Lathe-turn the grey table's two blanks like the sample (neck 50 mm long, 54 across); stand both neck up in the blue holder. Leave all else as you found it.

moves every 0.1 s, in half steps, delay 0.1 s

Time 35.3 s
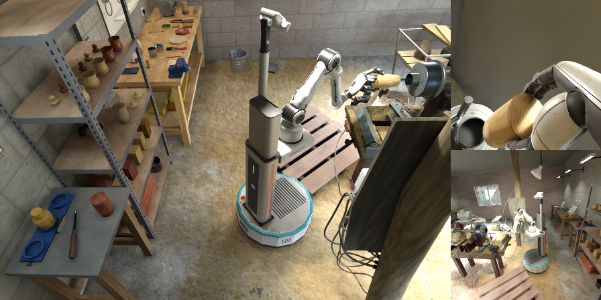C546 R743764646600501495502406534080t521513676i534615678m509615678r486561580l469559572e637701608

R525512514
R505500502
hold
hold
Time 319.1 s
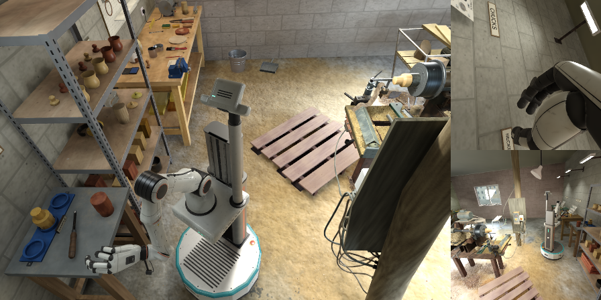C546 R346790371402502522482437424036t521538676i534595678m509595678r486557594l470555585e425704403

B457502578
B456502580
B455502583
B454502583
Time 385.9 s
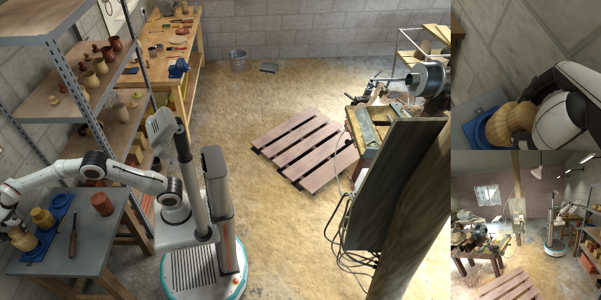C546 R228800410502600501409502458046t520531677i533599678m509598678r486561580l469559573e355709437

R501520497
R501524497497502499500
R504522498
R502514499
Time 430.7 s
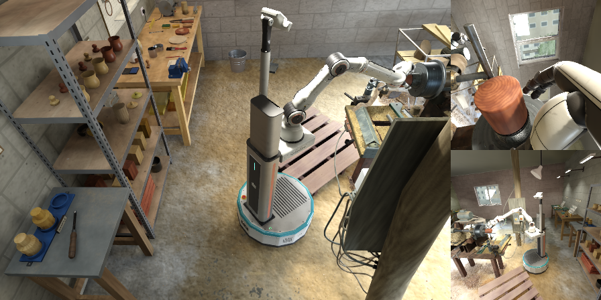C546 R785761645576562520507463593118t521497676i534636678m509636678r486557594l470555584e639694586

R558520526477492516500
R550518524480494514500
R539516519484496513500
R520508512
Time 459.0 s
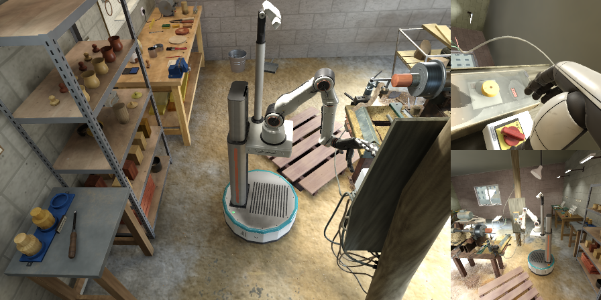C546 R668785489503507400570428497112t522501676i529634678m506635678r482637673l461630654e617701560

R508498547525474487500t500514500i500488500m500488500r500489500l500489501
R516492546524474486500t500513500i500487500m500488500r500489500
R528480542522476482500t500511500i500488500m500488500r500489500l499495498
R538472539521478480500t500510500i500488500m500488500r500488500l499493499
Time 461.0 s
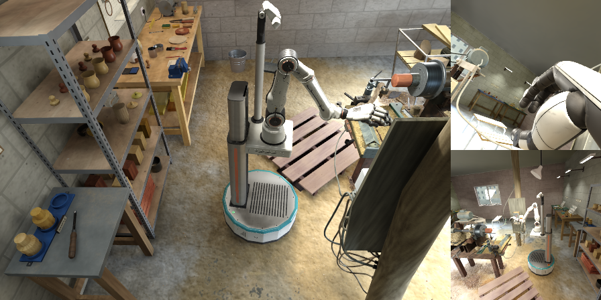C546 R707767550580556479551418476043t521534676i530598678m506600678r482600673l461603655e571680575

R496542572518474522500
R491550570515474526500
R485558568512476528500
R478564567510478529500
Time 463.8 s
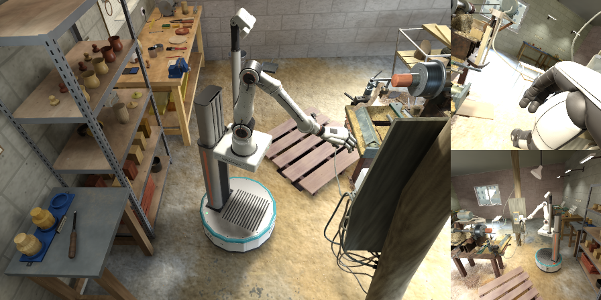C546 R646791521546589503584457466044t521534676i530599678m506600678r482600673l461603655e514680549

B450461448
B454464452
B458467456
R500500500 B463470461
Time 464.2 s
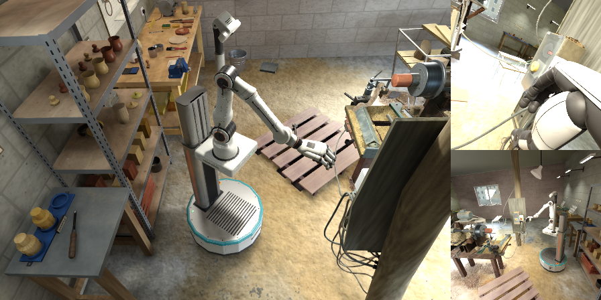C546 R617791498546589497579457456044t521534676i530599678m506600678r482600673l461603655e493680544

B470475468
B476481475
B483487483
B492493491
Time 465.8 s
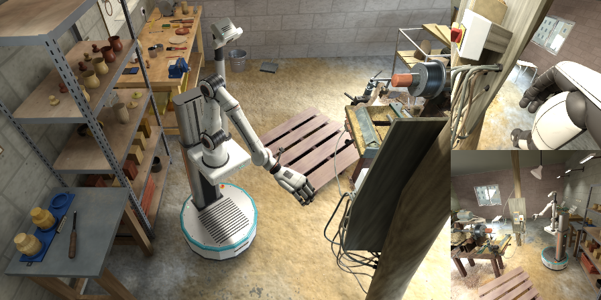C546 R582792443543589482561457433044t521534676i530599678m506600678r482600673l461603655e475680527

B529497439
B530497436
B532497432
B534496428
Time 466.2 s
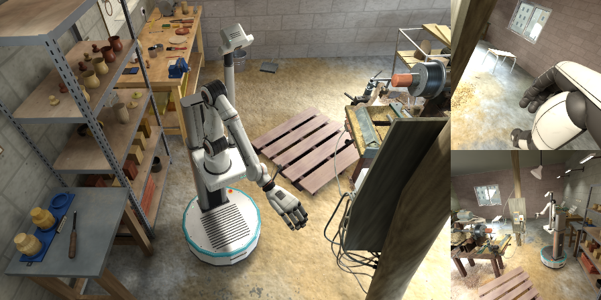C546 R566792410539589475547457423044t521534676i530599678m506600678r482600673l461603655e478680513

B535496426
B536496423
B537495421
B538495419
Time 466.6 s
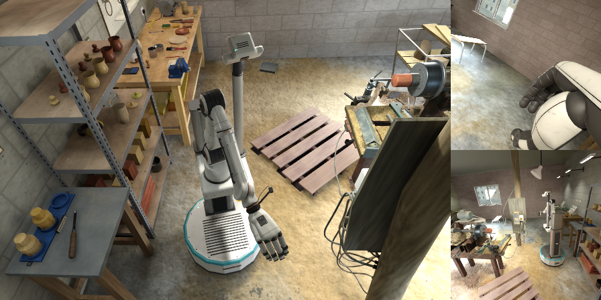C546 R539792375532589466528457414044t521534676i530599678m506600678r482600673l461603655e477680496

B538495418
B539495416
B539495416
B540495415
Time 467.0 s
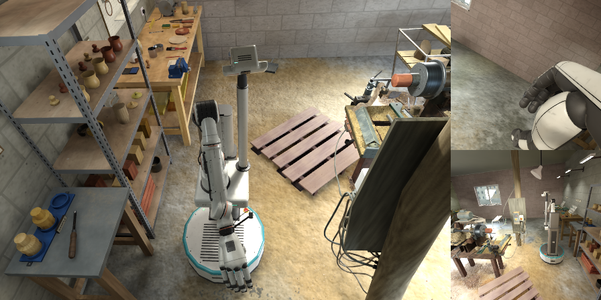C546 R494792342521589459502457410044t521534676i530599678m506600678r482600673l461603655e469680474

B539495416
B539495416
B539496417
B539496416
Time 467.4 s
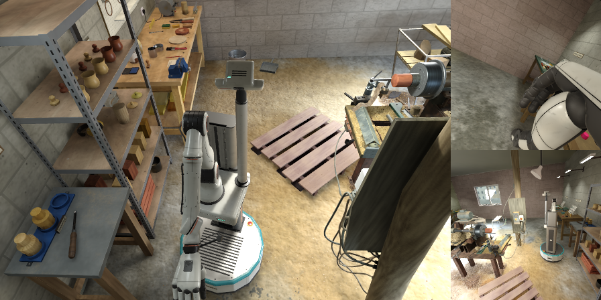C546 R455792325511589455482458411044t521534676i530599678m506600678r482600673l461603655e461680462

B538495419
B537495422
B536496424
B535496425
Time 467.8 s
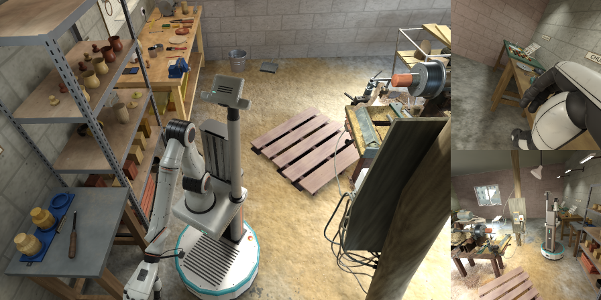C546 R403792318499589454458458420044t521534676i530599678m506600678r482600673l461603655e443680447

B534496428
B532496431
B530497436
B528498440
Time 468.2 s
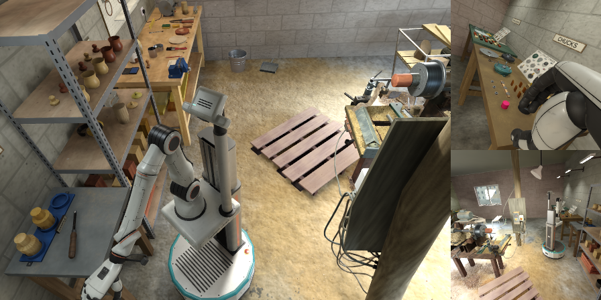C546 R366792322490589455444458429044t521534676i530599678m506600678r482600673l461603655e432680441

B526498443
B524497448
B523497452
B520498458
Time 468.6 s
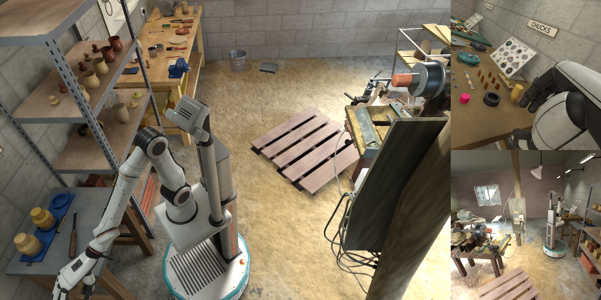C546 R332792332482589457432458440044t521534676i530599678m506600678r482600673l461603655e417680436

B517499463
B515499467
B513499473
B510500479
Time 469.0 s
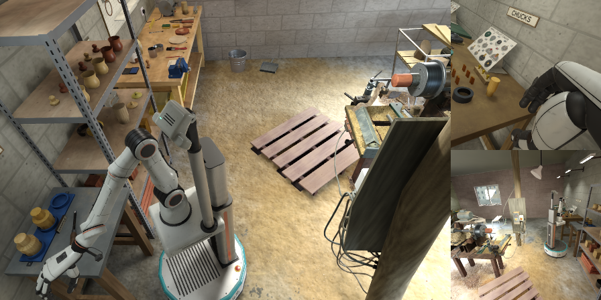C546 R315792340478589460426458448044t521534676i530599678m506600678r482600673l461603655e410680435

B507500484
B505500490
B503500495
hold
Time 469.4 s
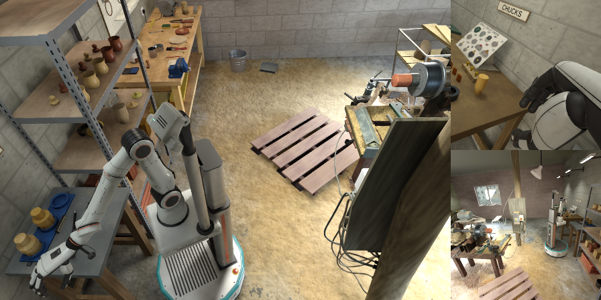C546 R309792343476589460424457450044t521534676i530599678m506600678r482600673l461603655e408680435

hold
hold
hold
R491510522502502499500
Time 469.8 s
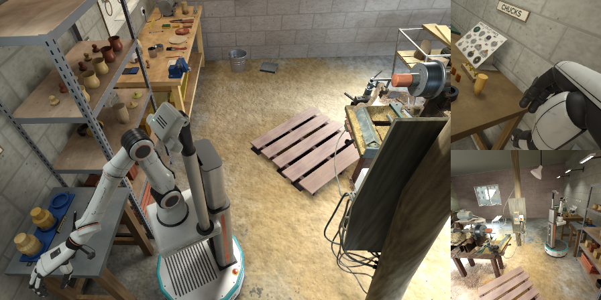C546 R309792343476589460424457450044t521534676i530599678m506600678r482600673l461603655e407680435

R482522548504504498500
R470532569505508497500
R465538581505510497500
R463542586504510495500
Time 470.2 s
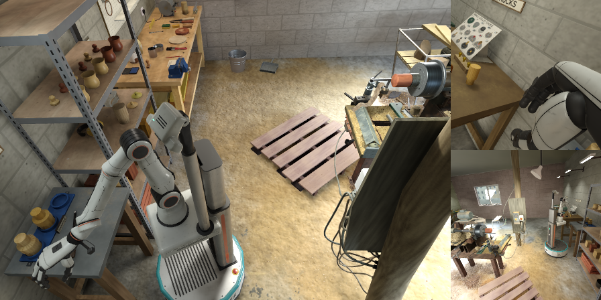C546 R303798356476590464421460453044t521534676i530599678m506600678r482600673l461603655e405680435

R462542589506510495500
R461540587506510495500
R461540587505510493500
R463540586504510494500
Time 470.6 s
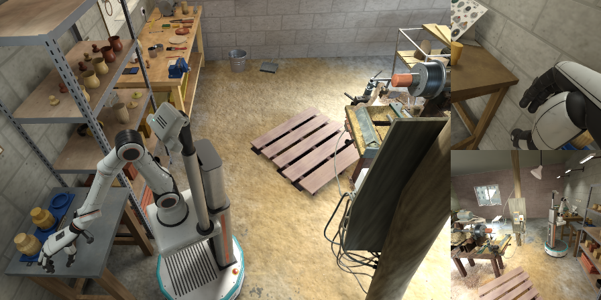C546 R295808376478593469416466457044t521534676i530599678m506600678r482600673l461603655e397682435

R463540586504510494500
R462542589504510494500
R459540588504510494500
R461540587504510494500
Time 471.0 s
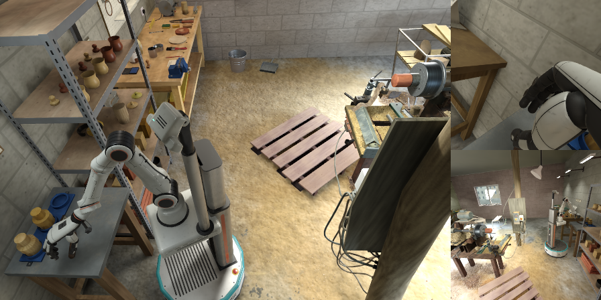C546 R287817394481594471412471462044t521534676i530599678m506600678r482600673l461603655e387684437

R462542589503510492500
R462540589501508493500
R464538583500506496500
R469532572501506497500
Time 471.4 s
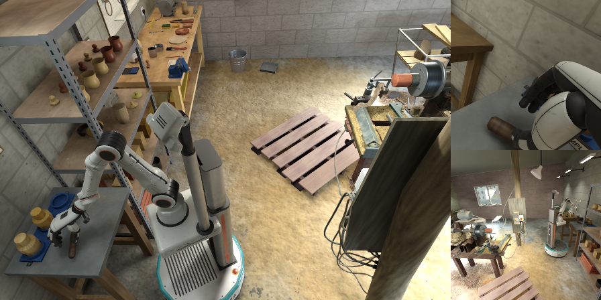C546 R279827414485595472409476467044t521534676i530599678m506600678r482600673l461603655e375689443

R476524555501504497500
R489512530
hold
R502498499503502501500
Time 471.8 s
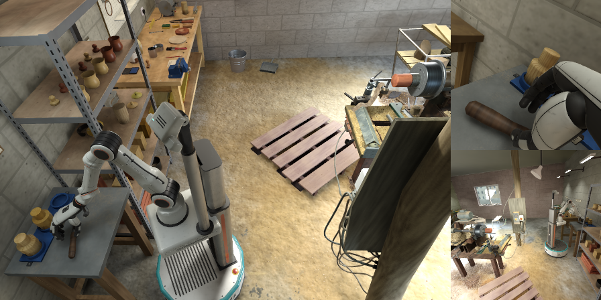C546 R275831421486595472408478469044t521534676i530599678m506600678r482600673l461603655e370692446

hold
hold
hold
hold
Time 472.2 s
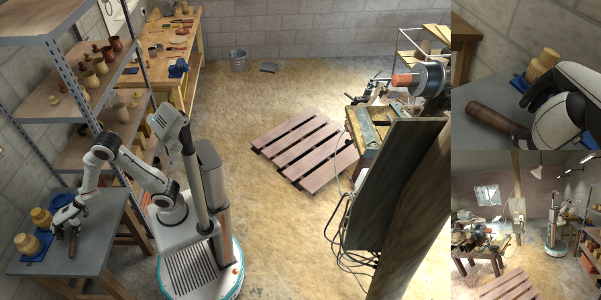C546 R275831421486595473407478469044t521534676i530599678m506600678r482600673l461603655e370692446

R501512497
R502528495
R502536495
R500532500
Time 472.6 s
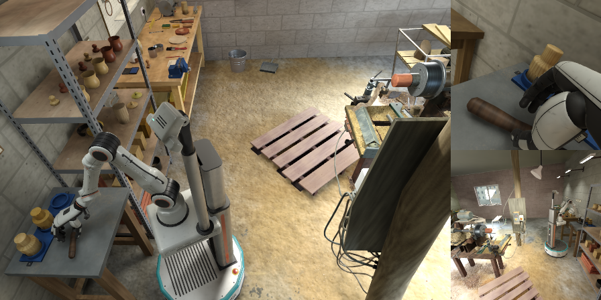C546 R275836420486595473407478469044t521534676i530599678m506600678r482600673l461603655e366694446

R503520501
hold
hold
hold
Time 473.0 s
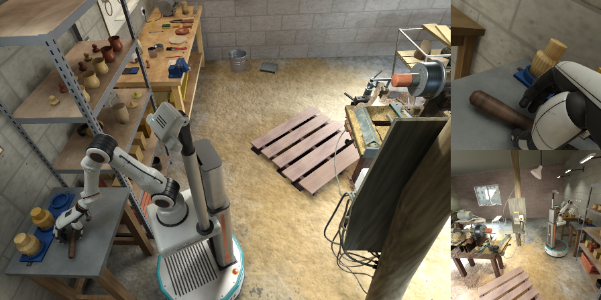C546 R275838420486595473408478469044t521534676i530599678m506600678r482600673l461603655e364696446

R500498500
hold
hold
R503502501
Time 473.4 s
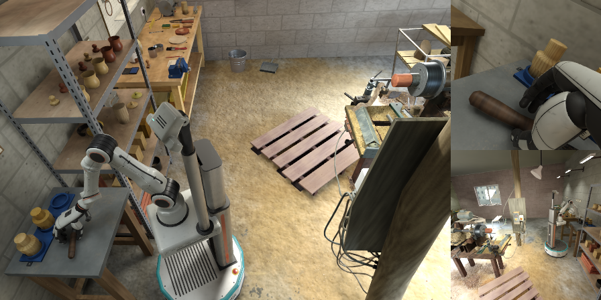C546 R275838420486595473408478469044t521534676i530599678m506600678r482600673l461603655e364696446

R503504501
R503506501
R500504500
R500504500
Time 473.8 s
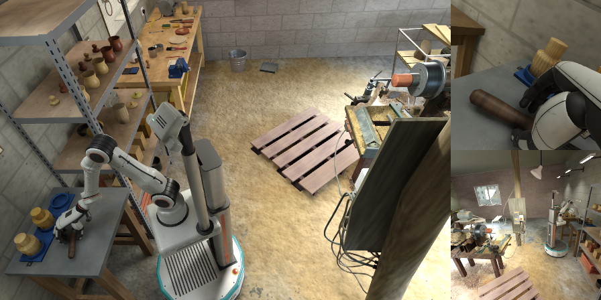C546 R275839420486595473407478469044t521534676i530599678m506600678r482600673l461603655e363696446

R502498499
hold
hold
hold
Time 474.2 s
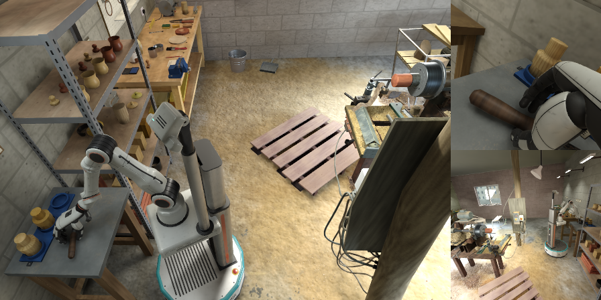C546 R275839420486595473407478469044t521534676i530599678m506600678r482600673l461603655e363696446

hold
hold
hold
hold
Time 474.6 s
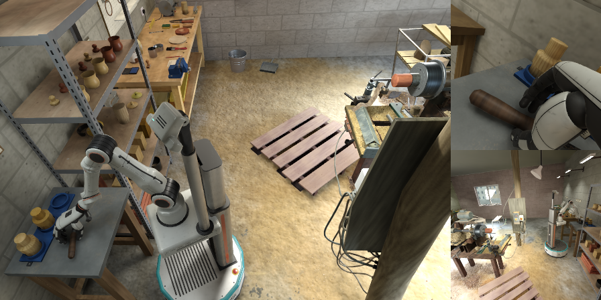C546 R275839420486595473408478469044t521534676i530599678m506600678r482600673l461603655e363696446

Rt500504500i500496500m500496500r500494500l500495500
R501498502
Rt500504500i500496500m500496500r500494500l500495500
Rt500498500i500496500m500496500r500494500l500494500
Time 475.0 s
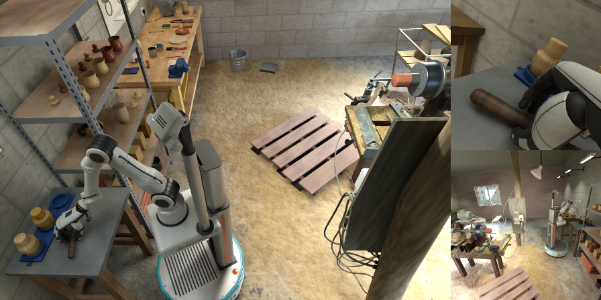C546 R275839420486595473408478469037t521537676i530595678m506596678r482594673l461598655e363696446

Ri500496500m500496500r500494500
Ri500496500m500496500r500494500l500494500
Ri500496500m500496500r500494500l500494500
Ri500496500m500496500r500494500l501494500
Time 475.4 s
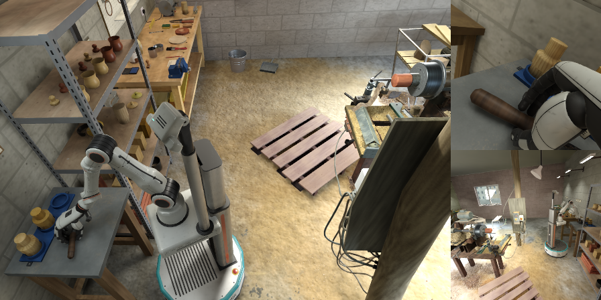C546 R275839420486595473408478469034t521535676i530590678m506591678r482587673l460590655e363696446

Ri500496500m500496500r500494500l501494500
Ri500501500m500496500r500494500l500494500
Ri500502500m500496500r500500499l500494500
Ri500502500m500496500l500494500
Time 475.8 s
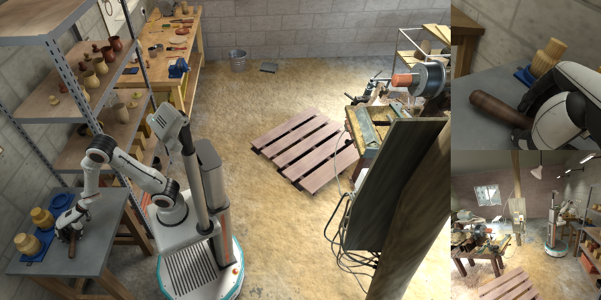C546 R275839420486595473408478469032t521533676i530589678m506586678r482581673l461583655e363696446

Rm500496500l500494500
Rt501512498i500495499m500499499r500499500l500504500
Rt502523495i500490497m500497498
Rt503531492i499486496m500494497r500497499
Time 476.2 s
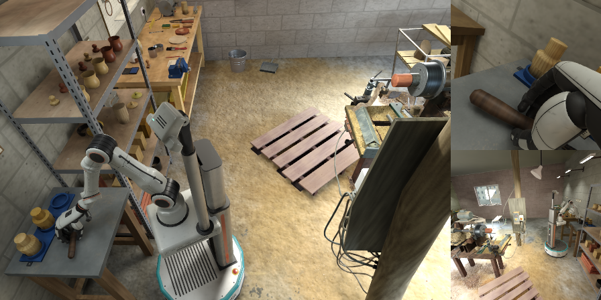C546 R275839420486595473408478469028t522536676i530587678m506586678r482582672l461581655e364696446

Rt502527493i499487496m500491496r500496499
Rt501527492i499485495m501489495l500499500
Ri500484495
Rm501489496r501496499
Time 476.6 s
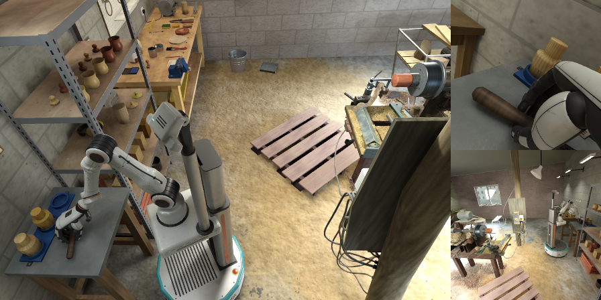C546 R275839420486595473408478469026t522539676i529587678m506586678r482581672l461584655e363696446

hold
hold
hold
hold
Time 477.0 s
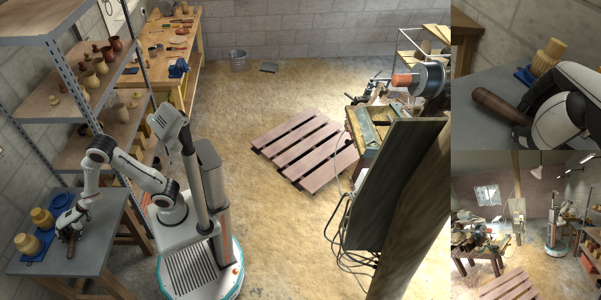C546 R275839420486595473408478469026t523539676i530587678m506585678r482581673l461583655e363696446

hold
hold
hold
R502496499t499527492
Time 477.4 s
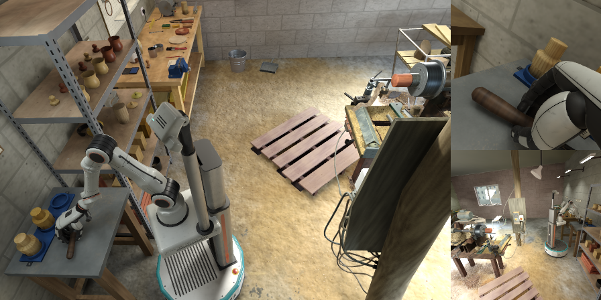C546 R275839420486595473408478469026t523539676i530587678m506585678r482581673l461583655e363696446

R502480499498500501500
R503458501
R503432501
R503416501
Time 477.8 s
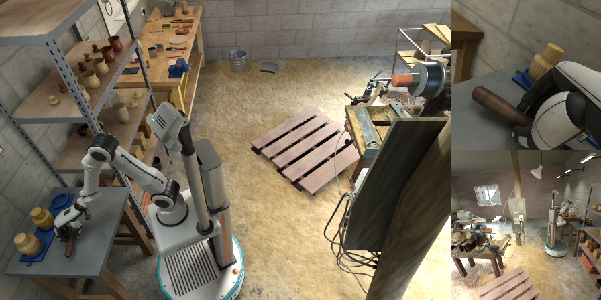C546 R275834420486595472408477470026t522539676i530587678m506585678r482581673l461583655e367694446

R504410500503500501500
R507414496505502502500
R513424491508506503500
R518430486511508504500
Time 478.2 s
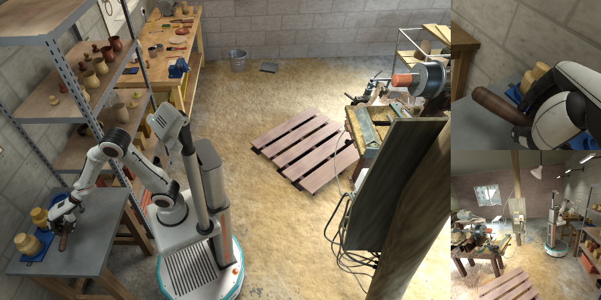C546 R276814420484596476407477471026t522539676i530587678m506585678r482581673l461583655e386685443

R523436484515510503500
R525440483516512505500
R527442482516514505500
R524444481514512506500
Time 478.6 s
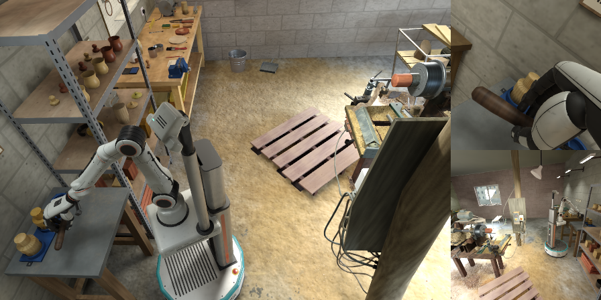C546 R280802417479597487406476476026t522539676i530587678m506585678r482581673l461583655e400681440

R524444481513512504500t498527492m500489495r500495498
R527446482512512501500
R525446483510512502500
R522446482508512503500
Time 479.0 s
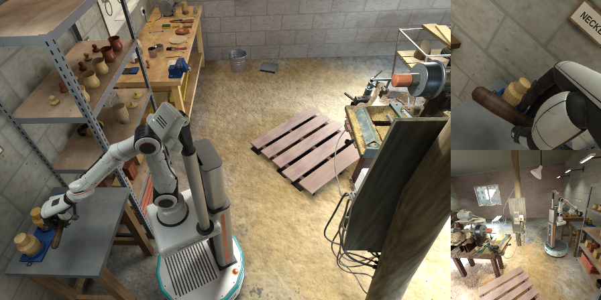C546 R286788414475597499404475485026t522539676i530587678m505585678r482581673l461583655e420680442

R520448483505512502500
R520448483504512498500
R522446482503512496500
R522446482502512495500
